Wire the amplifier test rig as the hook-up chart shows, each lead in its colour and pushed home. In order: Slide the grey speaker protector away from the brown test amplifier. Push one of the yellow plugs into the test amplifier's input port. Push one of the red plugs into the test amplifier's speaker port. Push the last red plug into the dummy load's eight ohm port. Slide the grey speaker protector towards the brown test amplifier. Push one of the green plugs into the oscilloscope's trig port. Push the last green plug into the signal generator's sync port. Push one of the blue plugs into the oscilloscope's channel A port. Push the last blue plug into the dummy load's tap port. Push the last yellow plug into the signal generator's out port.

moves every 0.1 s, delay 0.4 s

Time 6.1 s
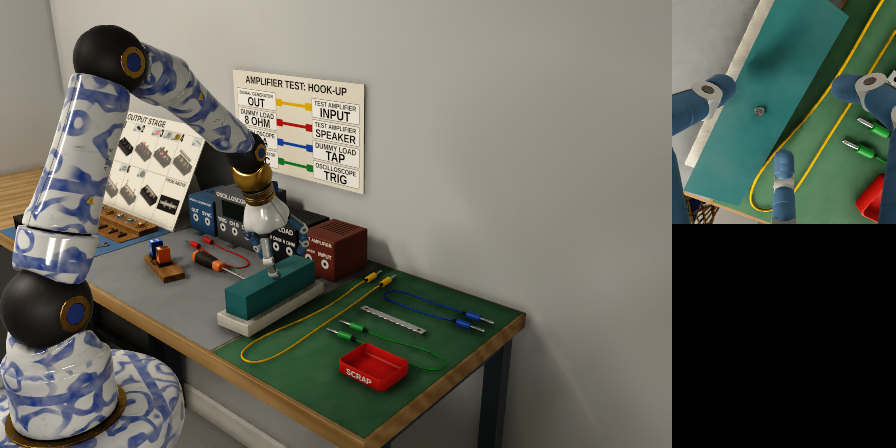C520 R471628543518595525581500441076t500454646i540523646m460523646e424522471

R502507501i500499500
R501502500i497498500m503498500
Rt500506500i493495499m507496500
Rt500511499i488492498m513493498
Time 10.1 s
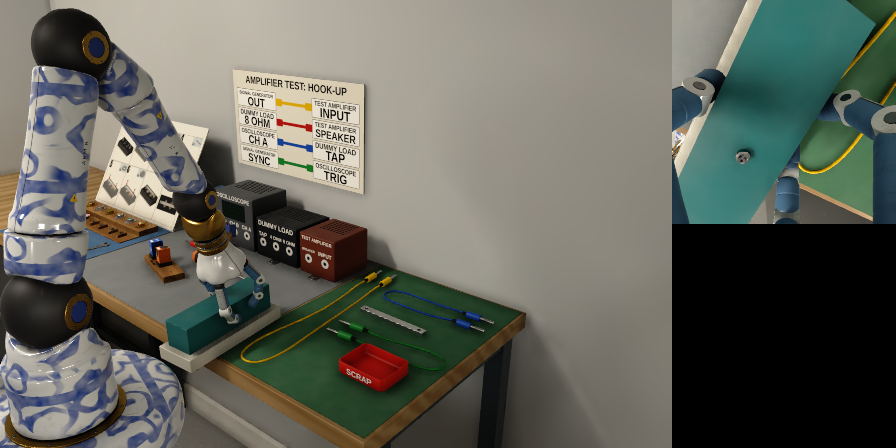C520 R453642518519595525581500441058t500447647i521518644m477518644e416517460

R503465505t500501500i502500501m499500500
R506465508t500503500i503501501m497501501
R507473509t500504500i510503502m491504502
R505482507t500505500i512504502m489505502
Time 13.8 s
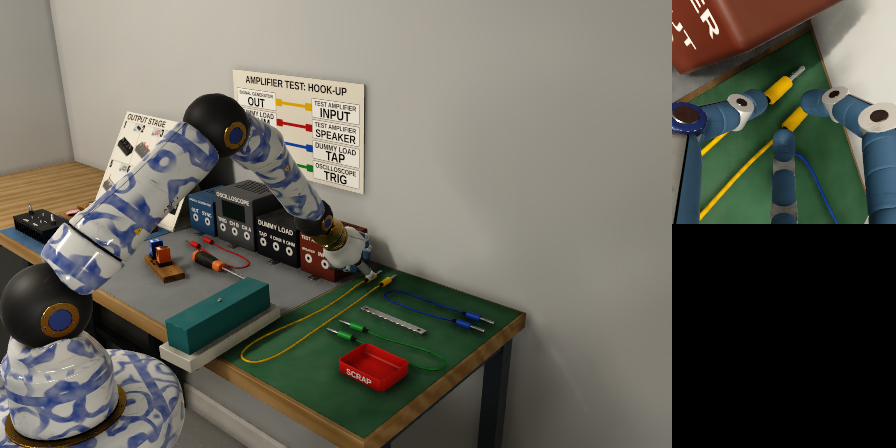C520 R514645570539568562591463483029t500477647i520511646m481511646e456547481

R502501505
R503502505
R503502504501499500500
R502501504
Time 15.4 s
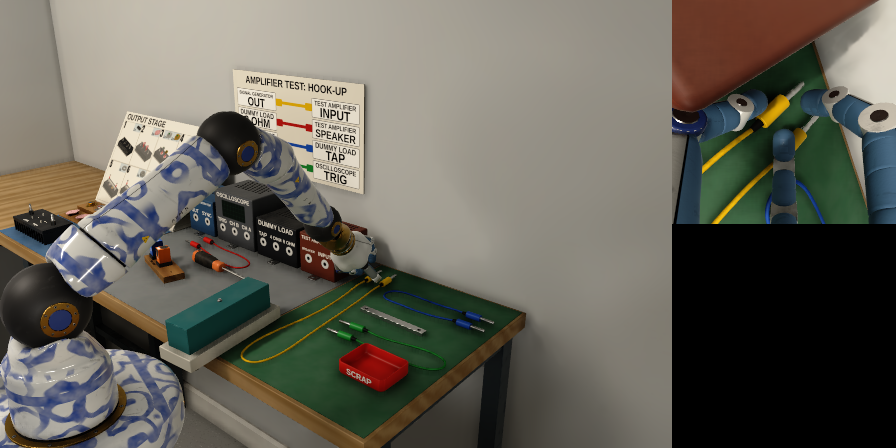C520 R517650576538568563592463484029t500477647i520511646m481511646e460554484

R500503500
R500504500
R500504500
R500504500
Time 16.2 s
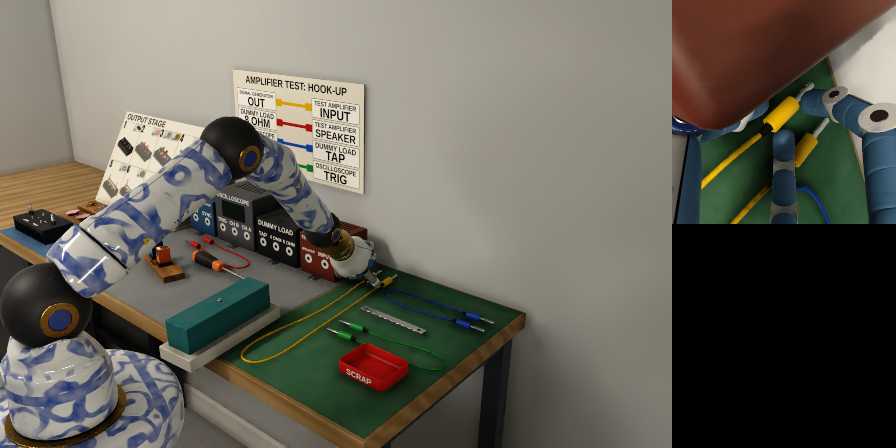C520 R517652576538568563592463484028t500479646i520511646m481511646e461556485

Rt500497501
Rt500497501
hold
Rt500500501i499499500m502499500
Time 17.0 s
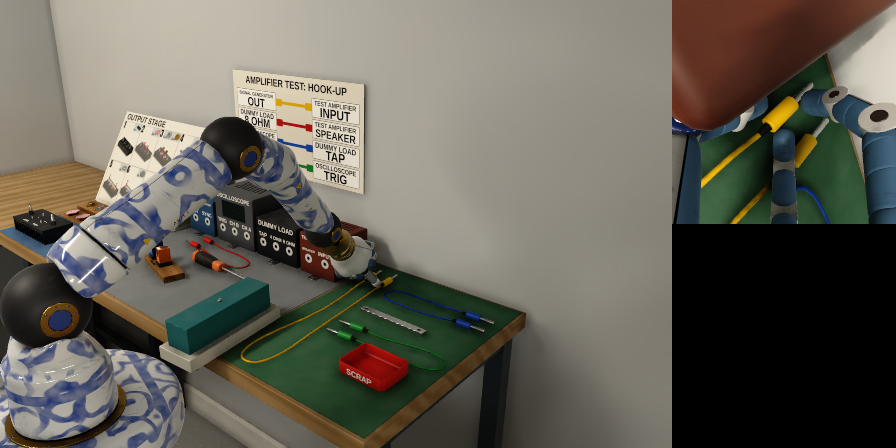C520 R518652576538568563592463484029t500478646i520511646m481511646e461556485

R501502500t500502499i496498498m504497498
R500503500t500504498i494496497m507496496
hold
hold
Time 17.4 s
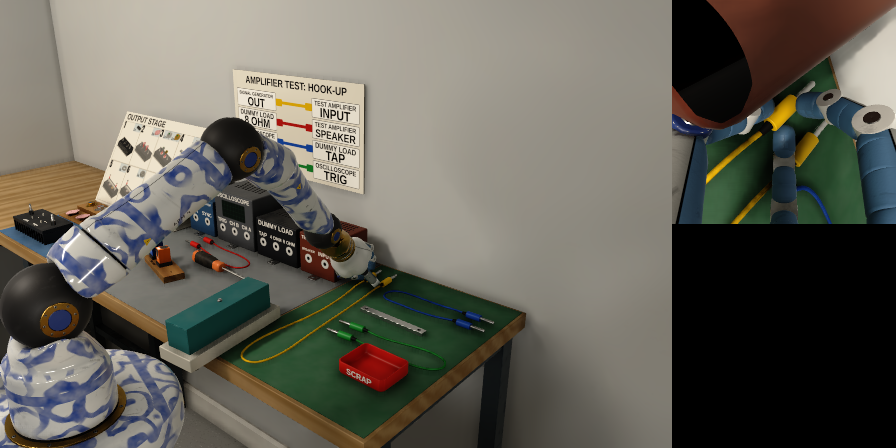C520 R517653576538568563592463484020t500483646i516509646m484509647e461557485

R501499499m504495498
R501497499
R501493500m501495499
R500490500t500501500i502501501m499496500
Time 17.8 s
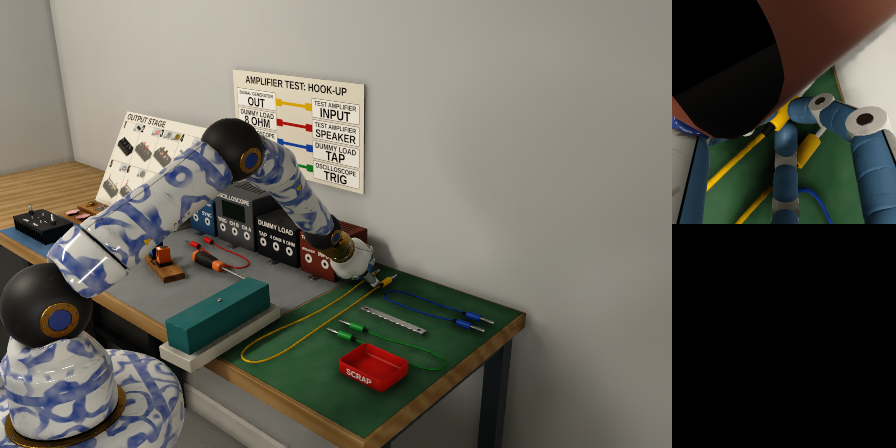C520 R517653576538568563592463484011t500486645i510506644m488509645e461557485

R500488500
R500486500
R500484500t500503499m502497499
R500484499
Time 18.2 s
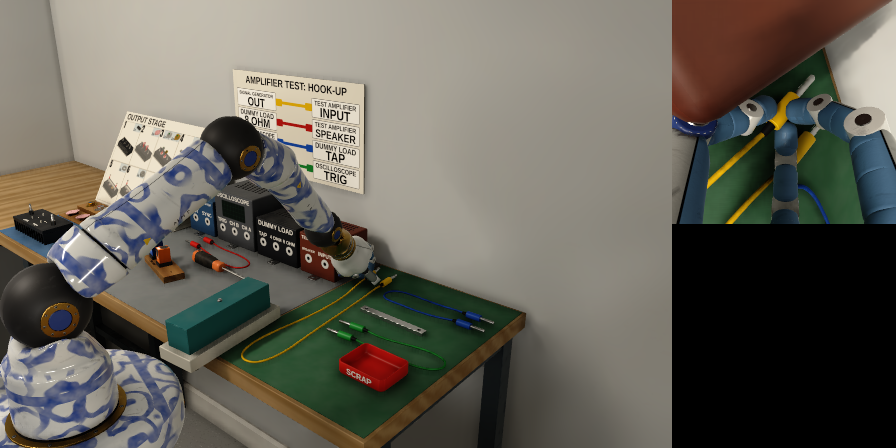C520 R518652576538568563592463484011t500485645i509505643m488508645e461556485

R500490499
R500496500
hold
hold
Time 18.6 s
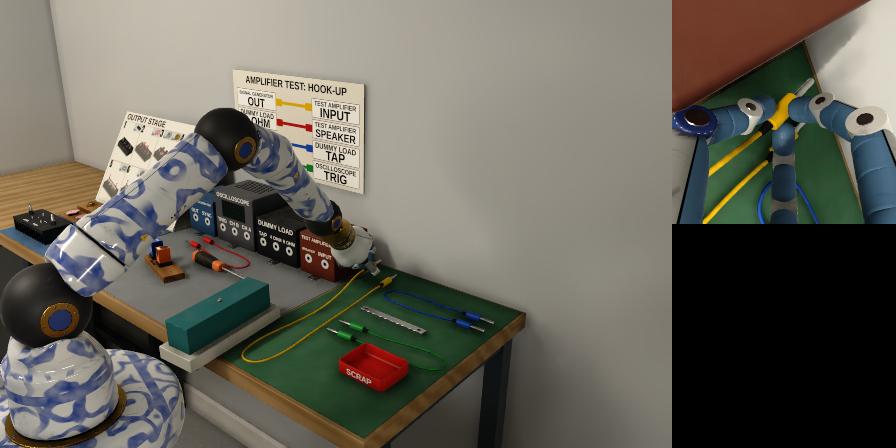C520 R518646576538568563592463484013t500485646i511506644m487508646e459553483

R497499496
R493499492
R487498486500501500500
R482497481
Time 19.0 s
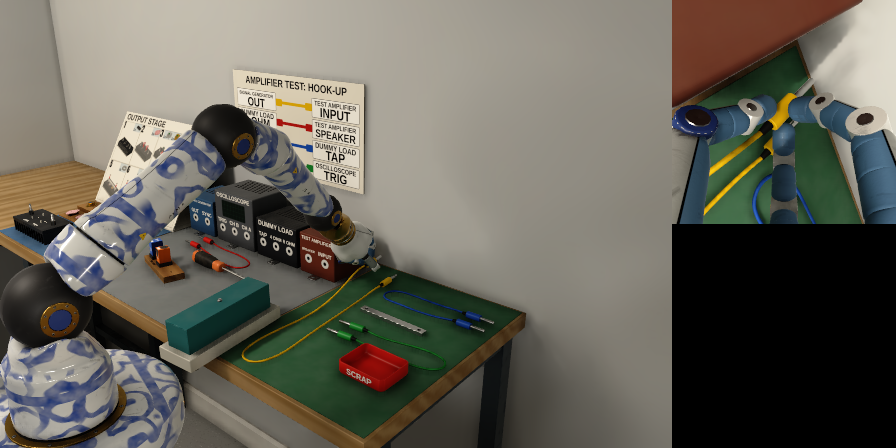C520 R518644576538568563592463484013t500485646i511506644m487508646e459551483

R475496474500502500500
R470496470500503500500
R465496472500503500500
R463498476500503500500t500503499i499500500m503496498
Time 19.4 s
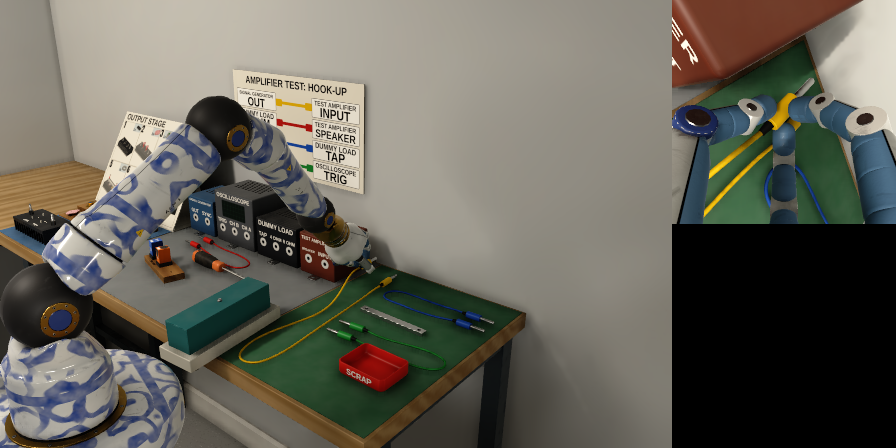C520 R514643572539568563591463483013t500485646i511506644m487508646e457548481

R463501485500503500500t500504499i498499500m504496498
R464502494500503500500t500504498i497499499m505495497
R467504505500502500500t500505498i497498499
R471506512500502500500t500504498i499499500m504495498
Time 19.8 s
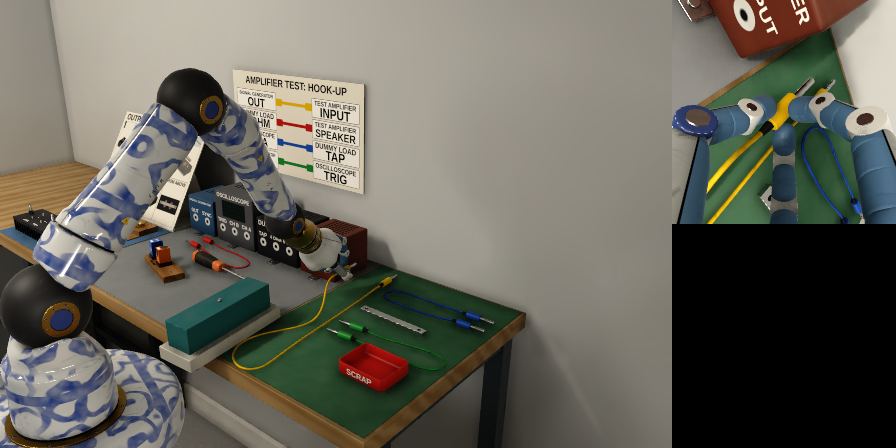C520 R502642561541567562591463480013t500485646i511506644m487508646e449537477

R479506515t500503499i501501501m502496499
R485504515500501500500
R491502511500501500500
R495501507
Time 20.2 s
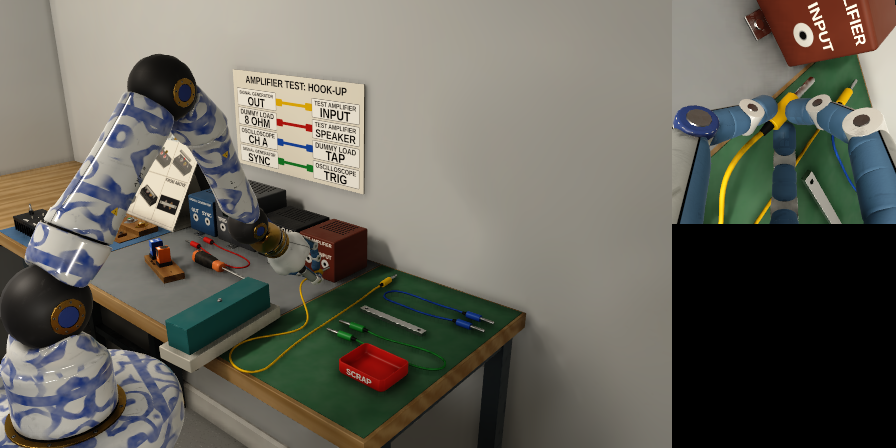C520 R487642558544566561590463476010t500486646i509505644m487508646e438533480

R498501503
hold
R500500500
hold
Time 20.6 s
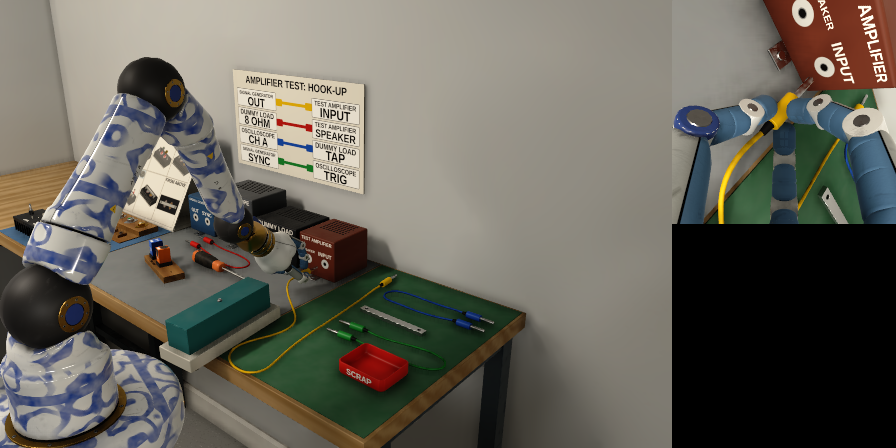C520 R480644564545567560589463475011t500486646i509506645m487508647e433534486

hold
R502499502500501500500
R504499503
R504499504500501500500
R504499503501501499500
R504498504501501499500
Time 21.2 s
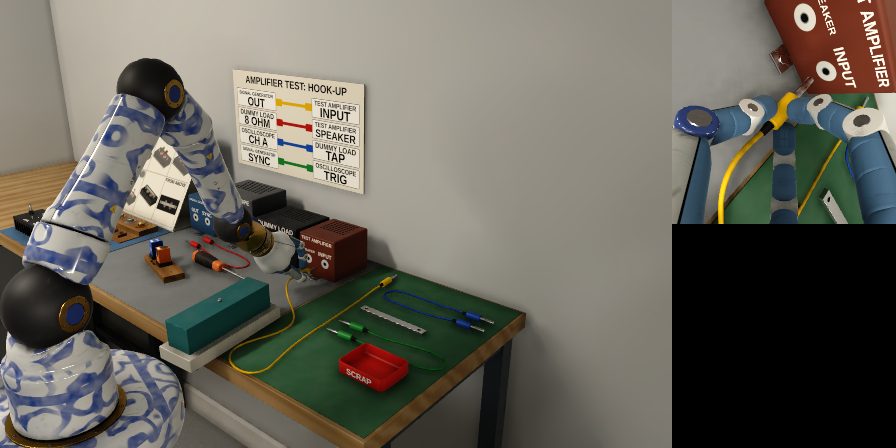C520 R480645565545566560589463475011t500486646i510506645m487508647e432535486

R504498504
R504500503500501500500
R504501502
R503501502
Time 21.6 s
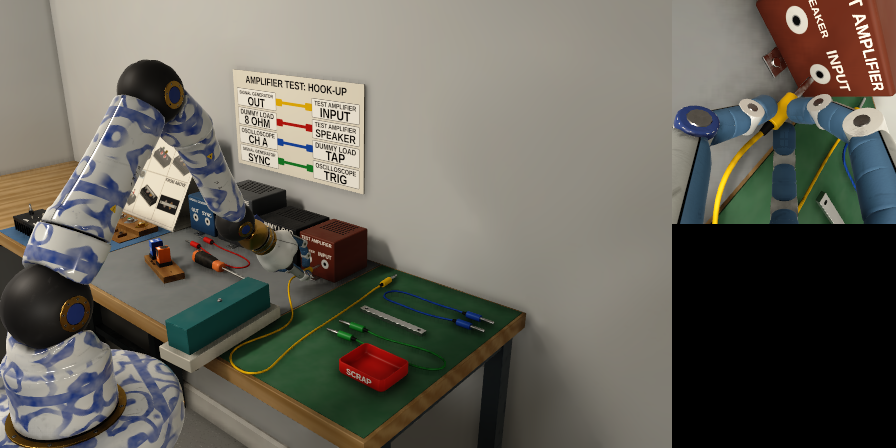C520 R481644566546566559589463473011t500486646i510506645m487508647e432536488

R502501501
R502501501
R502501501
R502501501
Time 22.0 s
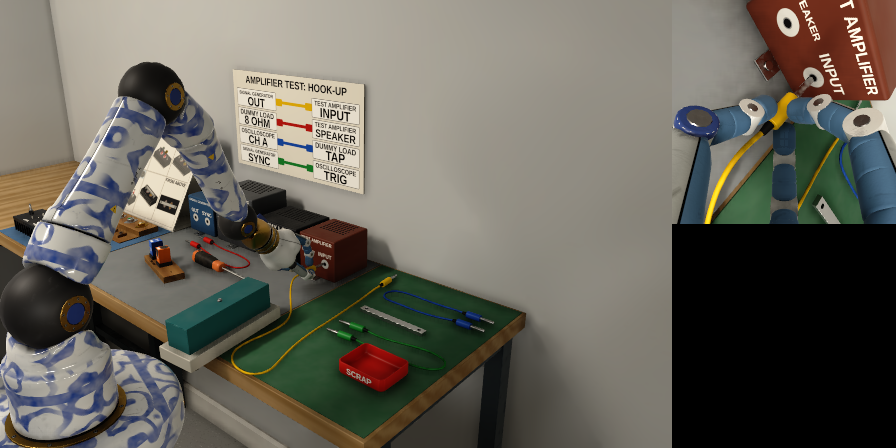C520 R483644568547566559588462472011t500486646i510506645m487508647e432536489

R502501501
R502500501
R502499502
R502499502
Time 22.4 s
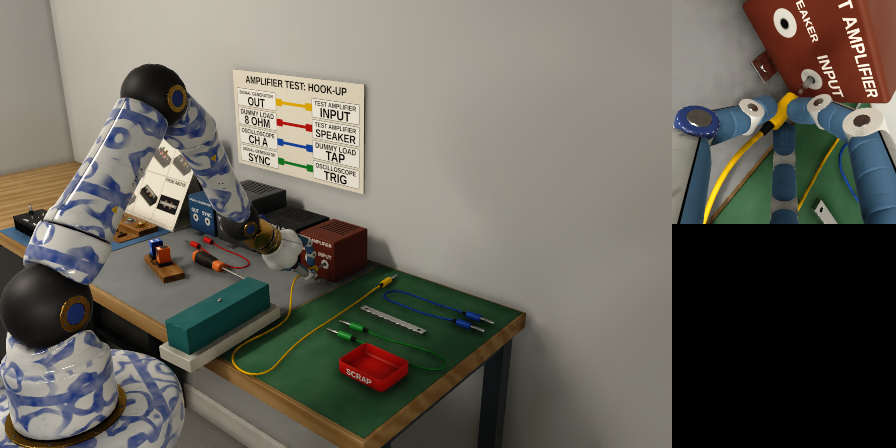C520 R484645568547566559588462472011t500486646i510506645m487508647e433537489

R502499502
R502499502
R501499502
R501500502
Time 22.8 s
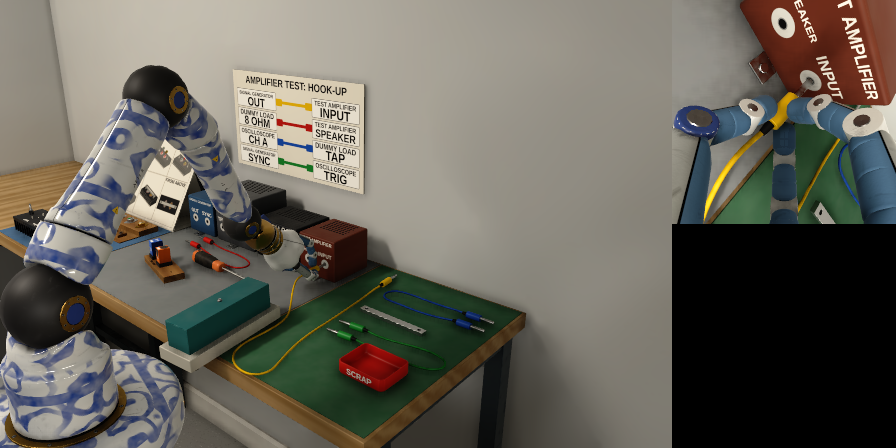C520 R485645569547566559588462472011t500486646i510506645m487508647e433538489

R502500502
hold
hold
hold
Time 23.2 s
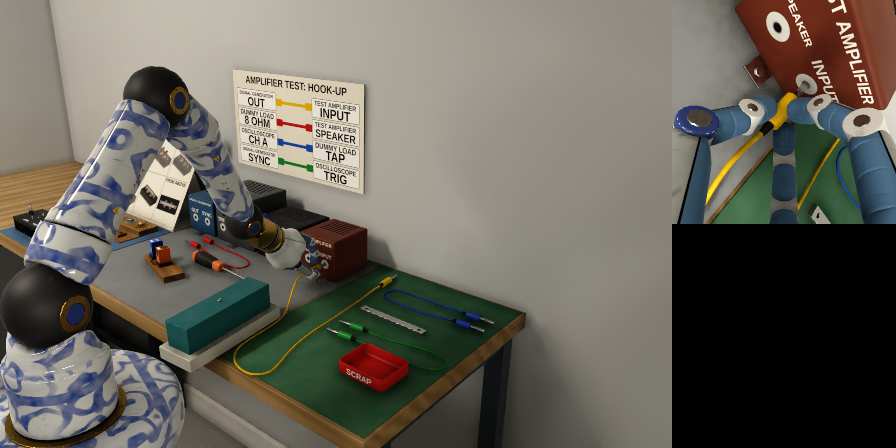C520 R486645570547566559588462472011t500486646i510506645m487508647e433538490

R500505501502503499500t500501499m502498499
R500509500503505497500t500500499m501500500
R500510500504504497500t500499500i501501500m499500500e495509511
R499508499504502497500t500498500i502501500m497500500e500507507
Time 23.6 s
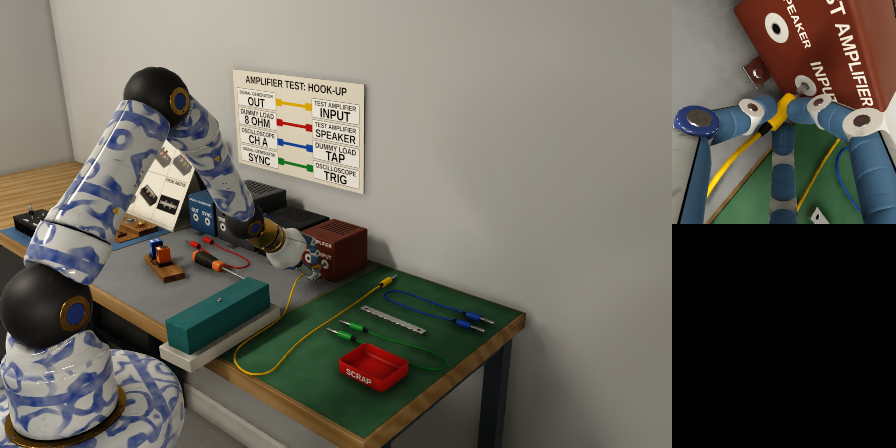C520 R486645570547566559588462472011t500486646i510506645m486507647e433538490

R499507498t500498501i501501500m497500500e502505504
R499505498t500497500i500500499m497501500
hold
Ri497499498
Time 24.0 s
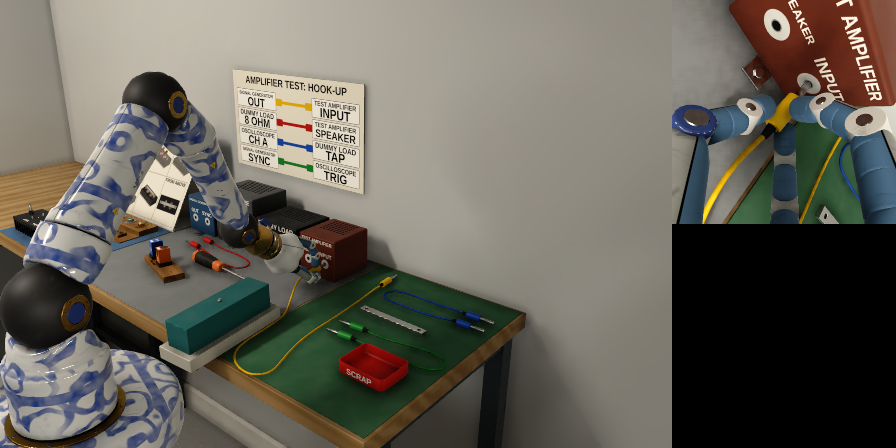C520 R486647570552561560585461466015t500484646i512507645m486508647e432540493

Rt500502501i500501500m503499500
Rt500504501i501501501m505498500
hold
Rt500505500m505497500
Rt500502499i496498499m503498498
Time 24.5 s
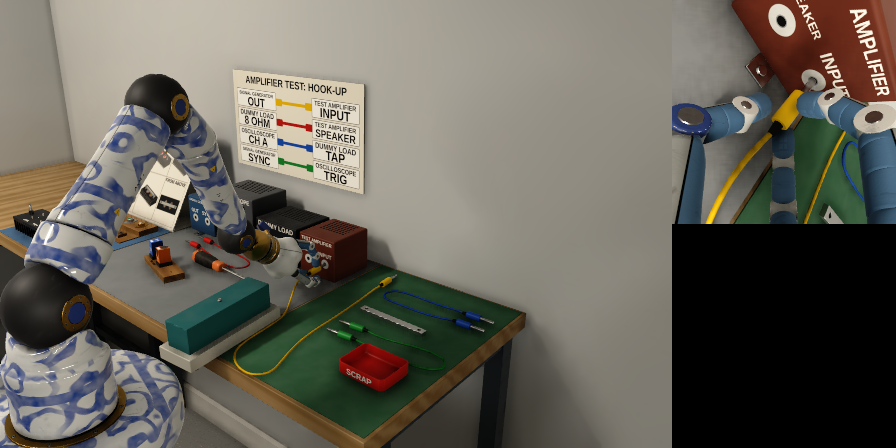C520 R486648569553559560585460465022t500481646i517510646m483509647e432541494

Rt500504497i493496497m506497496
hold
R500500500
R500498500i493496497m504498498
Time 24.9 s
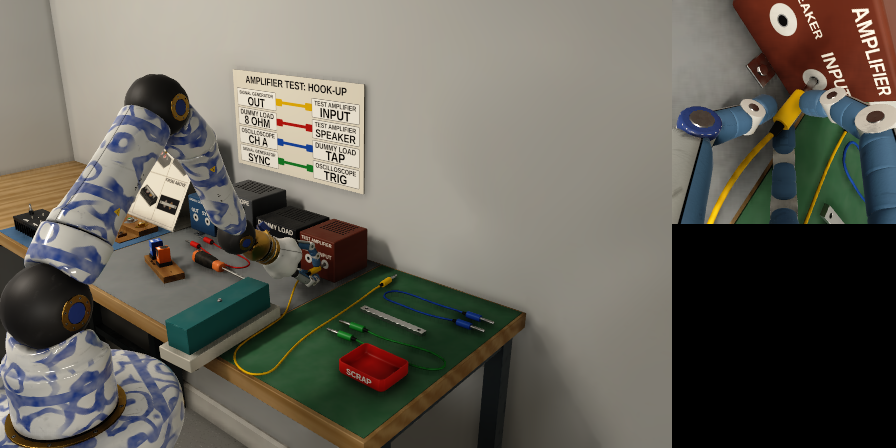C520 R486648569553560560585460465017t500486647i518511647m488507647e432541494

R500497499
R500497499t500502500i494497498m503499499
R500498500t500501500i496498498m502499499
Ri497498499
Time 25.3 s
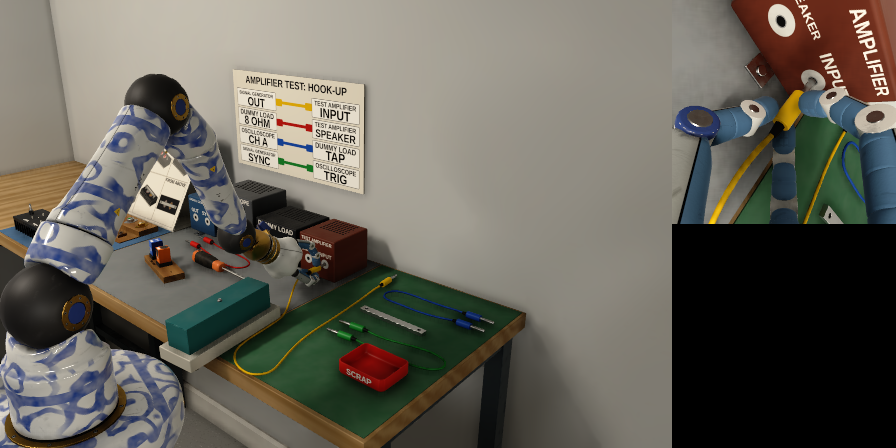C520 R486648569553559560585460465015t500487645i518510646m489506646e432541494

hold
hold
Rt500506497i492495496m508495496
R501500501t500512493i484491491m516491490
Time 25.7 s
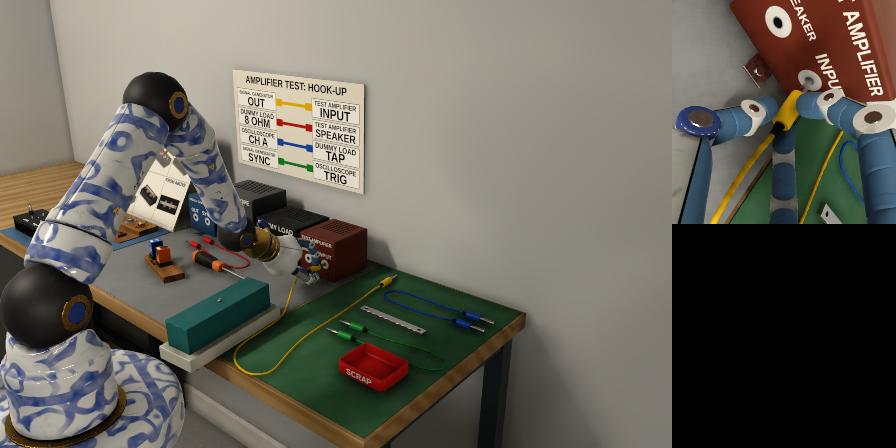C520 R486647569553560560585460465014t500487646i516509646m489506646e432540493

Rt500513493
R501501501t500514493i482489490m517491489
R503501503t500514493i481489489m518490489
R504501505t500514492i480488488m519490488
R506502506t500515492i480487487m520490487
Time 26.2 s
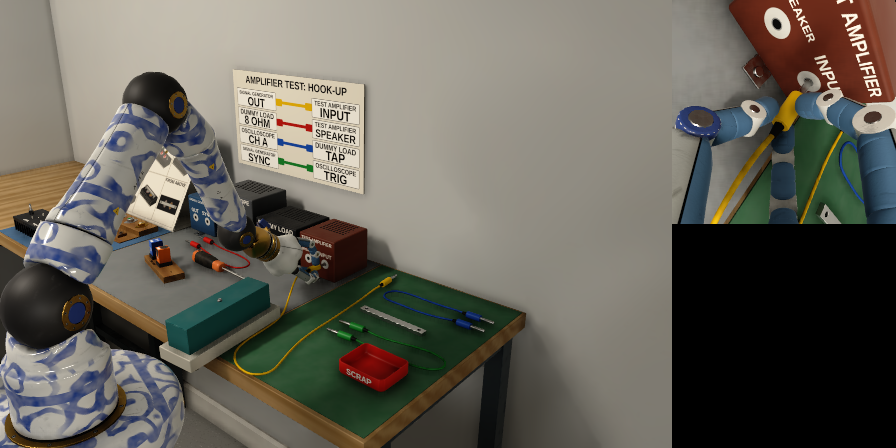C520 R486647570553560560585460465012t500488645i516509645m490505645e432540493

R508502508t500516491i479487487m521490486
R509502510t500517490i479486486m522489485
R510502511t500518489i477487485m524489483
R509501510
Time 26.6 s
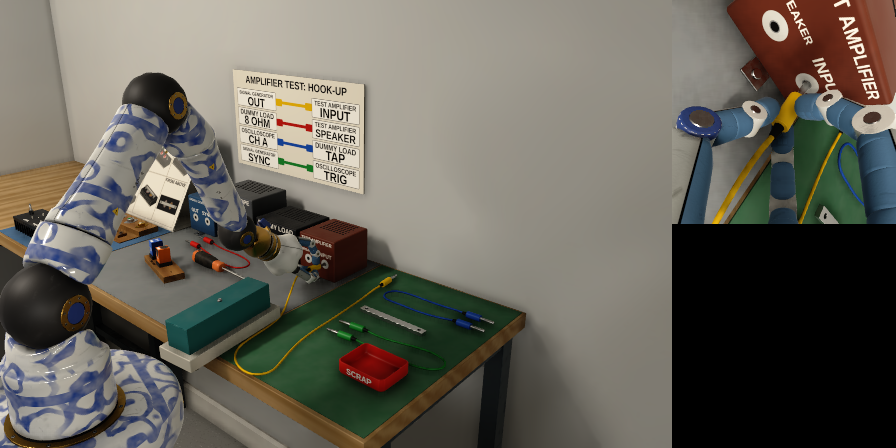C520 R486646570553560560585460465011t500488645i515509645m489504645e432541493

R511502511t500520488i476486484m526489481
R511502512
R511502512t500522487i477485485m529489480
Rt500523486i476484483m530489478
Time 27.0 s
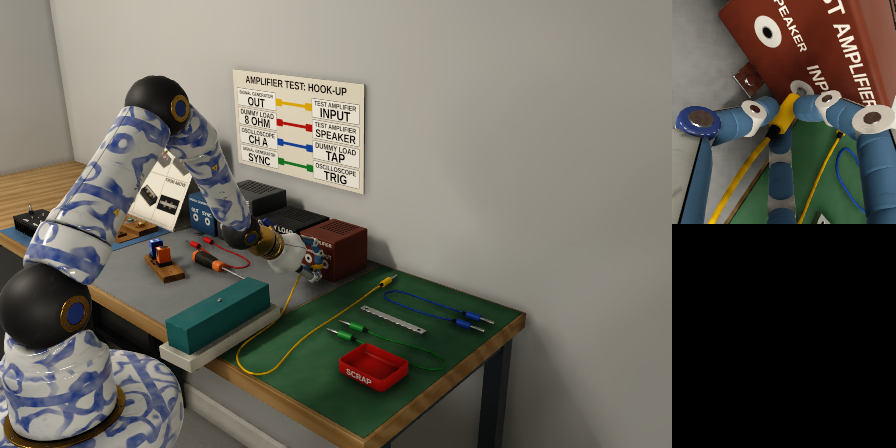C520 R488647572553560560585460465011t500487645i513509644m488503645e432542494

hold
Rt500524485i475483482m532488477
Rt500525484i474483480m532488475
Rt500519489i479487487m526489483
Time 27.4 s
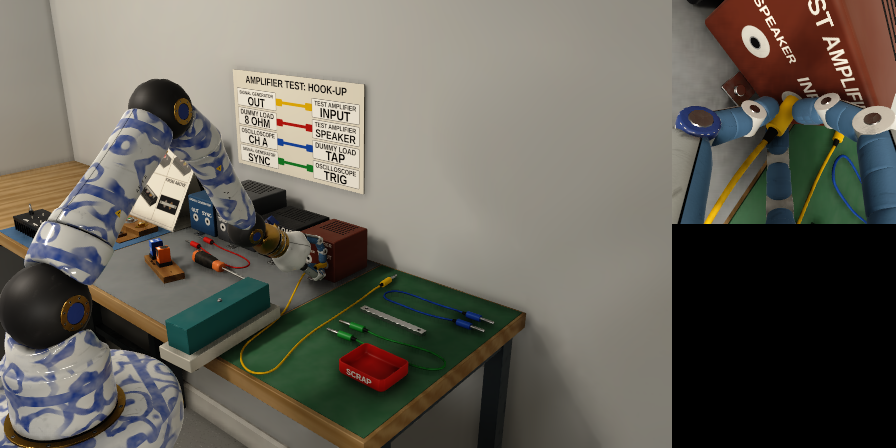C520 R490647574553559560585460465011t500487645i512509643m487501645e433543495

R502500503500500500500t500507497i493495497m510496496
R500499501t500499500i501500500m500501500
R499499500t500499500i501501500m499501500
R498498498t500498500i502501500
R497497497500500500500t500498499i503502500m499501499
R495496495t500496499i504502500m498502499
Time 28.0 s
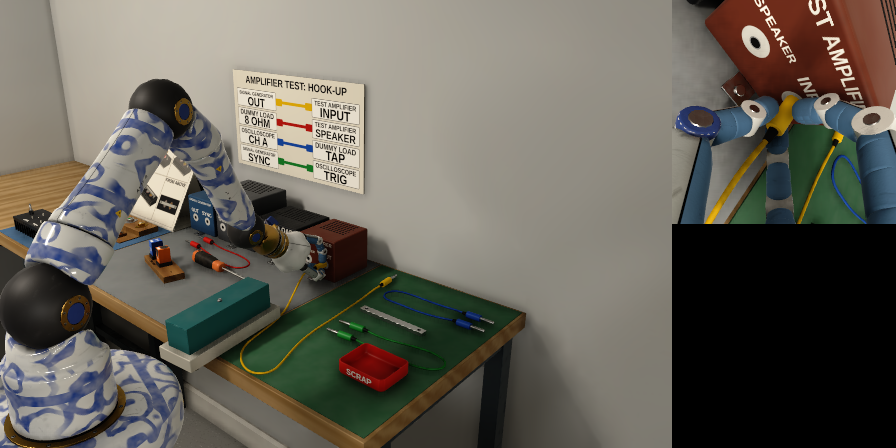C520 R490647574554559561584459465012t500487646i512509643m486501646e433543495

R494492494498500501500i502501500m498501499
R494487494496500503500t500498500i499500500
R494482493494500506500t500498501i498499501m499501500
R492477494491499508500t500498501i501499502m498504501
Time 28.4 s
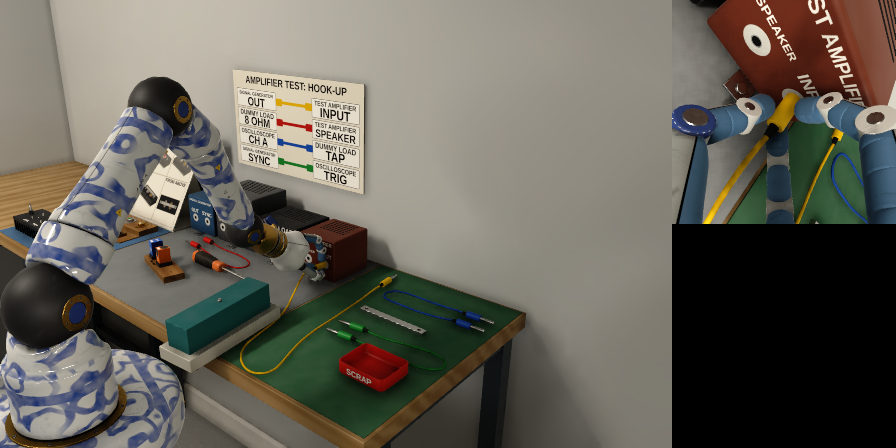C520 R489646574554559561584460465017t500484646i513510643m483503646e433542494

R487474498489496509500t500497501i503500502m499505501
R481476504490493508500i504501502m499505501
R475481512492488506500m499504501
R469487519493483504500i503501501
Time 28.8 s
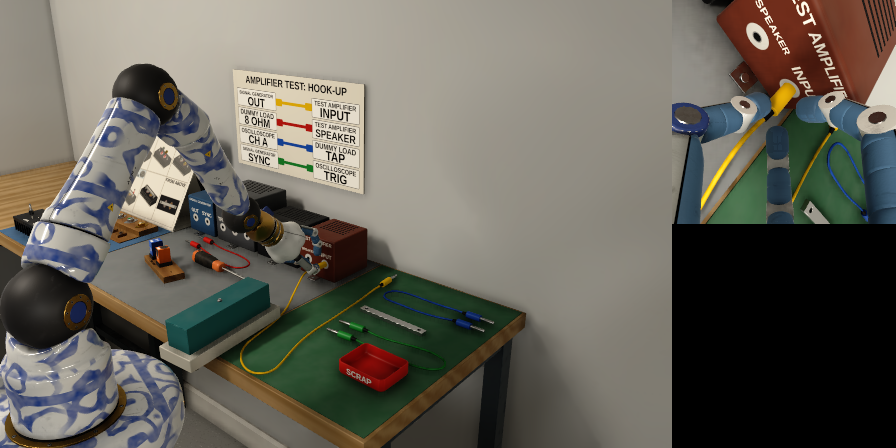C520 R486640570550566557587462468022t500480646i514510644m481505645e429537491

R464495525497479502500
R459501531501476500500
R458503535503474499500
R456504537504472499500
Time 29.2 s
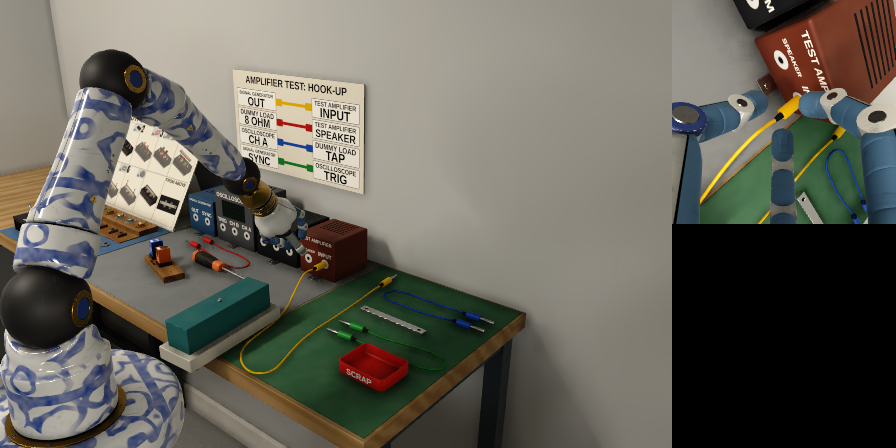C520 R478632572537577552593468482027t500478646i518511646m481510646e418532488

R455504537505472500500
R456504537505472500500
R456504537505472501500
R457505537505473502500
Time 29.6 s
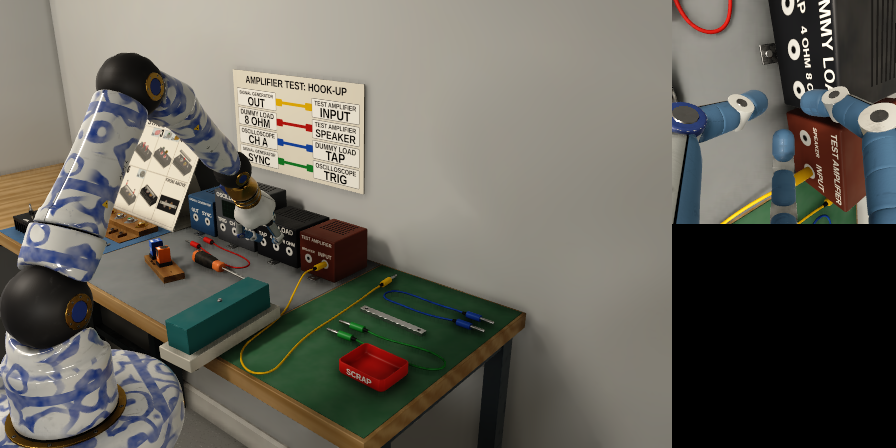C520 R458632587515578561593468519029t500478646i519511646m480511647e424533488

R458507536505473502500
R460510534505474502500
R466513531505476502500
R471516527504479502500
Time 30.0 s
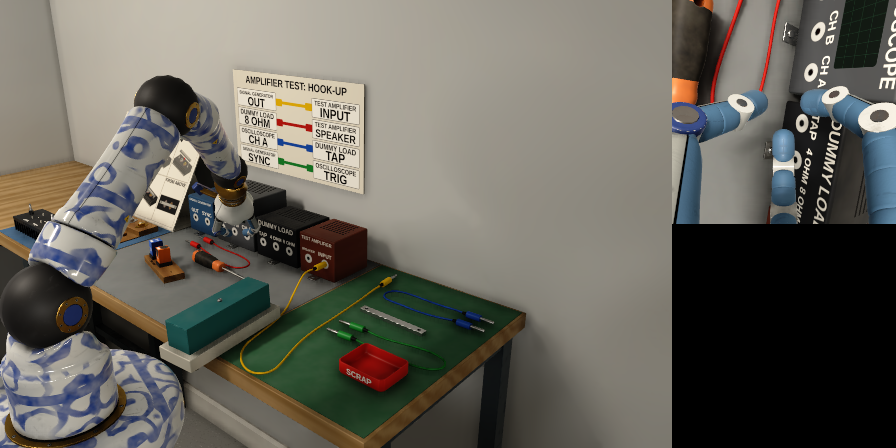C520 R441633601491575566580466549029t500478646i520511646m480511647e436542492

R477517521503483502500
R484516514503487502500
R490512509502491502500
R495508506501495501500
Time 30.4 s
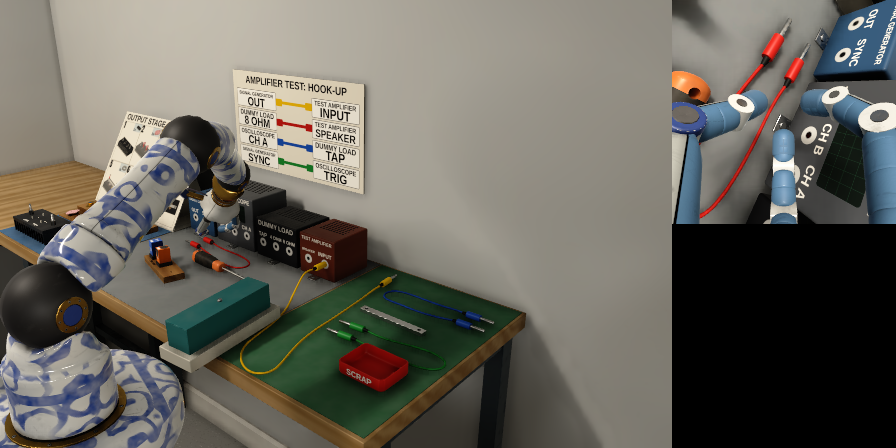C520 R421638617462570561555464576029t500478646i520511646m480511647e441559502

R497504502501497500500
hold
hold
hold
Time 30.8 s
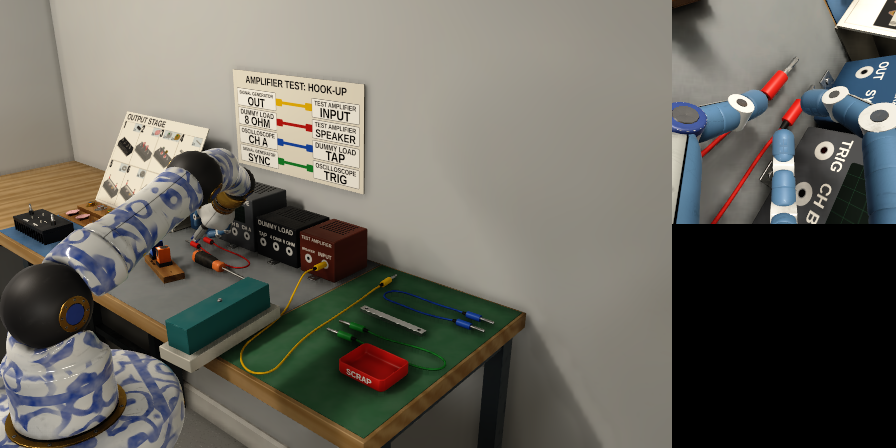C520 R415644622450567555542463583029t500478646i520511646m480511647e440576510

R500500500
R499501502500501501500
R498502503
R497502503
R497502503499500500500
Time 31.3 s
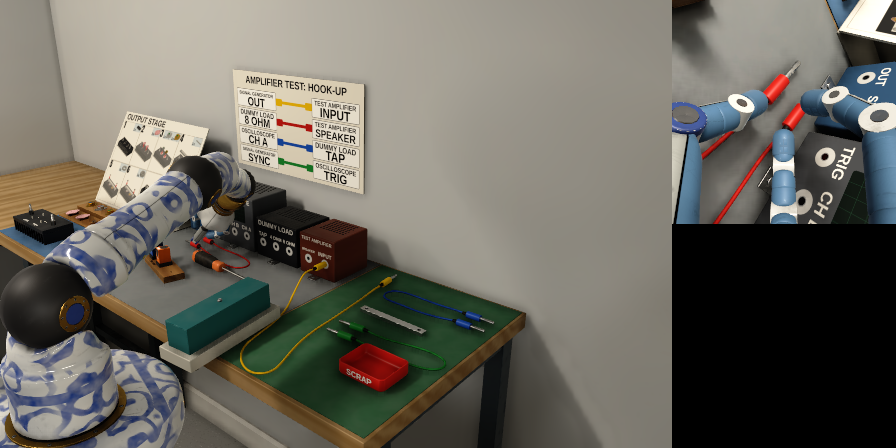C520 R414645622450567554540462584029t500478646i520511646m480511647e439578511

R497502503
R496502503
R497502503
R497502503501501500500
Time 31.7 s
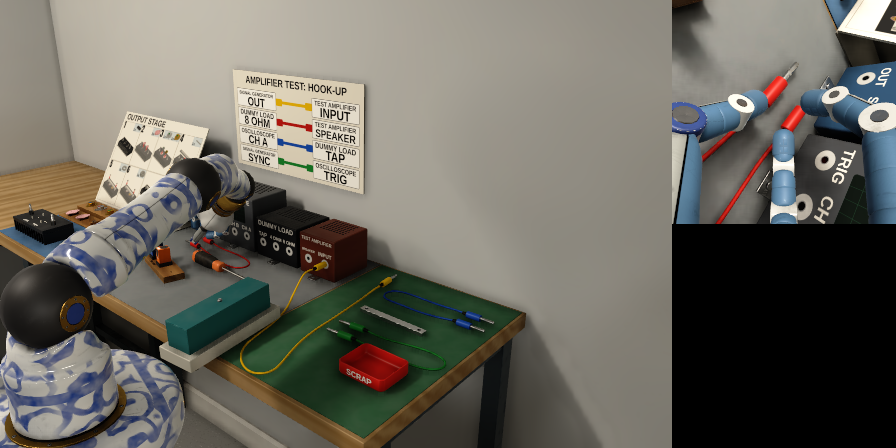C520 R413646623449567555541463583029t500478646i520511646m480511647e438579511

R497502503
R497502503
R497503503
R496502503
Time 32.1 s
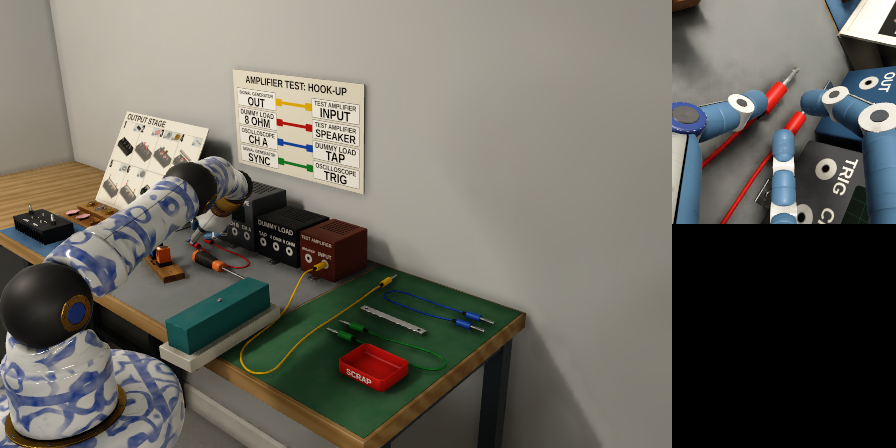C520 R412647625449567554541463584029t500478646i520511646m480511647e436582513

R497501503
R497502503500501500500
R498504503
R499505501
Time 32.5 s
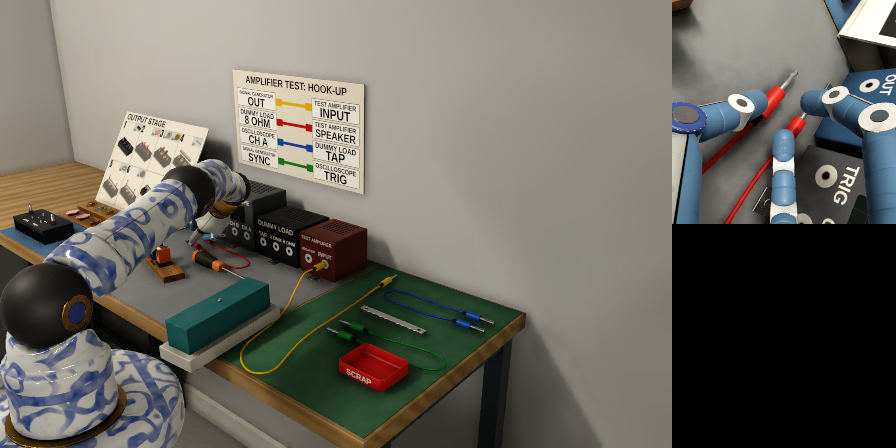C520 R411648626450567555541463583029t500478646i520511646m480511647e435583514

R499506500
R499505501
R499504501
R500504500
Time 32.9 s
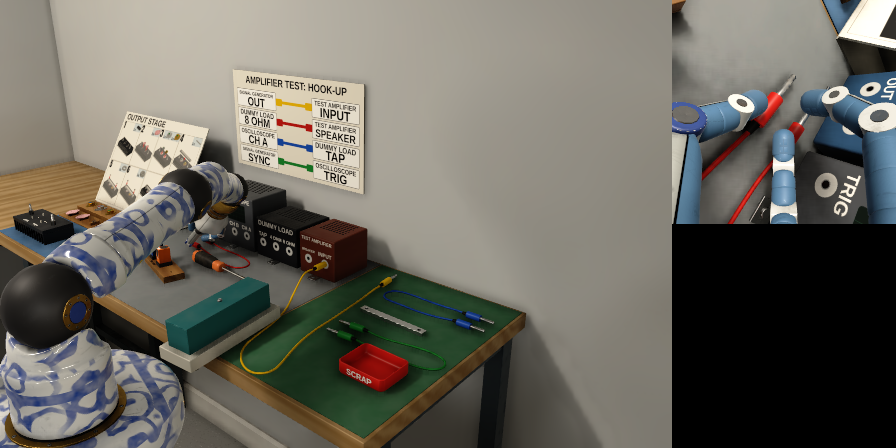C520 R409649627450567555542463583029t500478646i520511646m480511647e433585515

R500504500
R500504500
R500503500
R500505500t500499501
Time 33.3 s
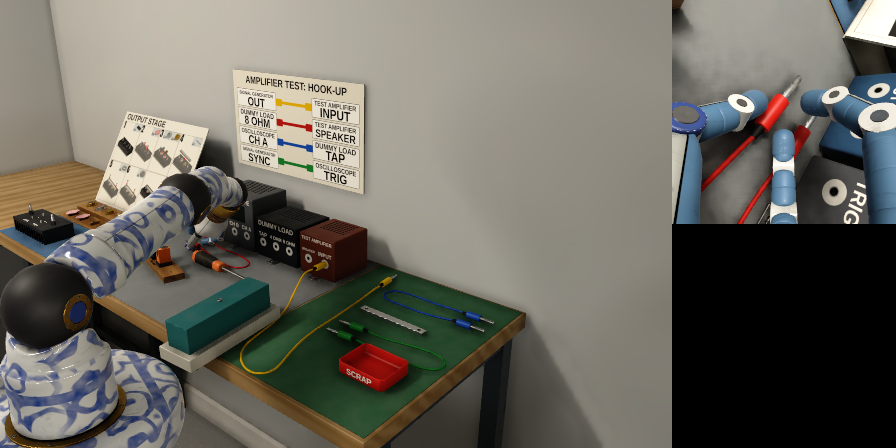C520 R409651628450567555542463583029t500478646i520511646m480511647e433587515

R500506500t500498501
R500500501t500497501
hold
Rt500496502
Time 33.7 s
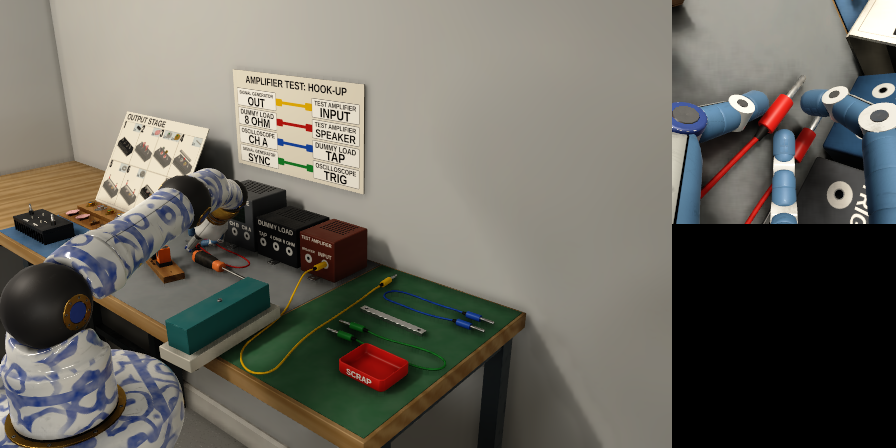C520 R409652628450567555542463583029t500479646i520511646m480511647e433588515

hold
hold
Rt500496501
Rt500503501i497498501m504498500
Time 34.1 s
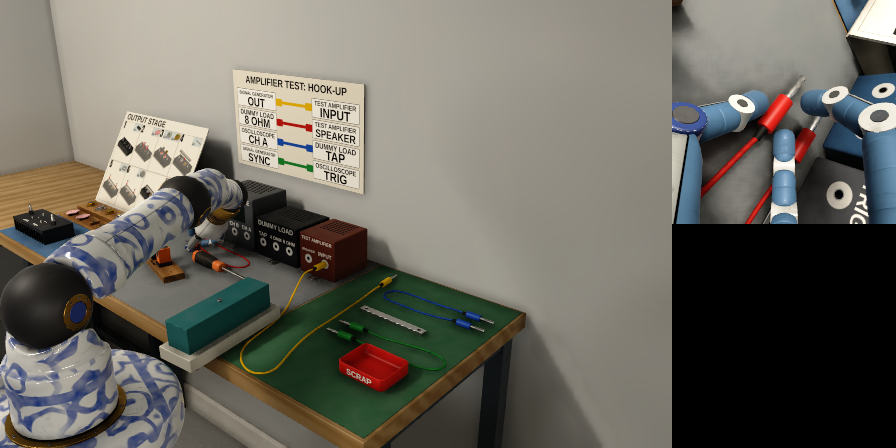C520 R409652628450567555542463583029t500478646i520511646m480511647e433588515

R500502500t500505500m505498500
Rt500505500i496498500m505497500
R500502500t500501499i498499499m501499499
R500502500t500504498i494497497m505497497
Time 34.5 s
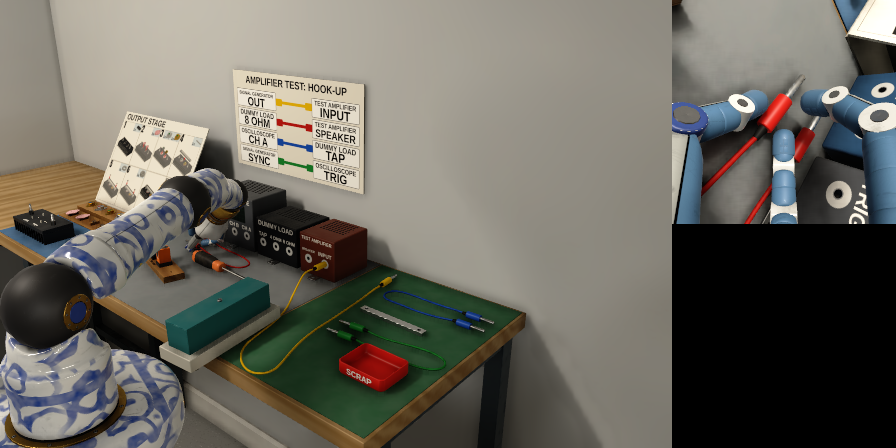C520 R409652628450567555542463583029t500478647i520511646m480511647e433588515

R501503500t500505498i492496497m507496497
hold
hold
R500500500
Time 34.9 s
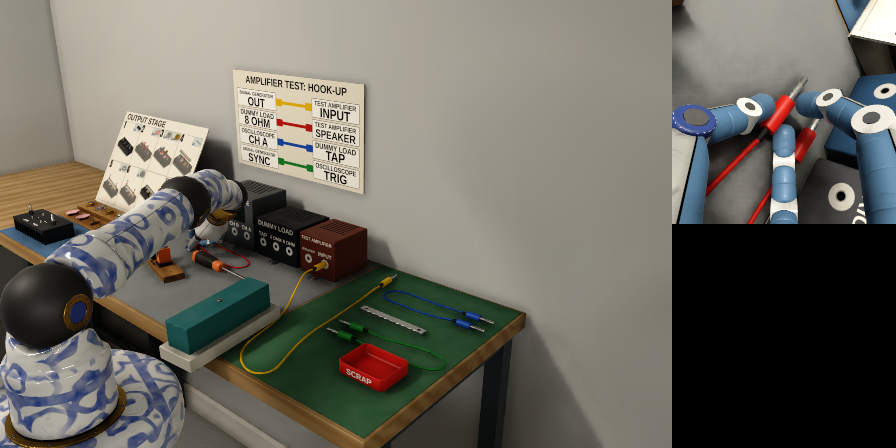C520 R409653628450567555542463583019t500484646i516509646m485509646e433588515

R500498500m504495498
R500495500
R500492500t500502500i502501501m501496499
R500490500t500502500i503501501m500496499
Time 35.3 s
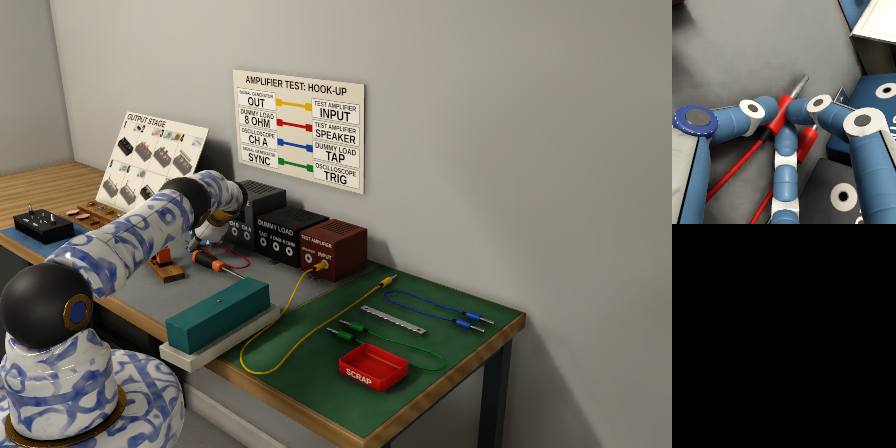C520 R409653628450567555542463583010t500487645i509505644m488509646e433589515

R500487500
R500485500
R500483500
R500486499
